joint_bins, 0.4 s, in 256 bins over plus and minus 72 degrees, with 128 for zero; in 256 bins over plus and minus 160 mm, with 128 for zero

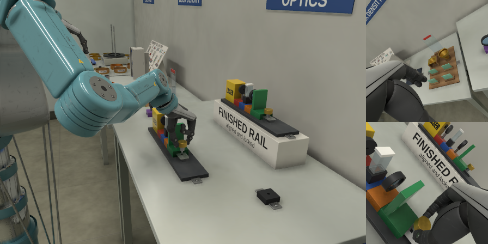R joints -5 51 -12 114 18 -62 52, 404 -386 65, 0 0 -100, 95 -31 0, 12, tips 15 28 124, 15 65 125, 6 45 63. L joints 28 9 0 128 10 -114 6, 453 251 261, 0 0 -100, -100 0 0, 96, tips 15 12 123, 21 -106 124, 4 -106 125. Torso joints 387. Base. Camera -260 -945 466, 71 60 -36, 65 -76 1

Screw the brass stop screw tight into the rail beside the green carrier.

128 127 128 127 127 128 128 0 128 128 128 128 128 128 128 128 128 128 128 128 128 128 128 128 255 128 128 128 128 128 128 128 128 128 128 128 128 128
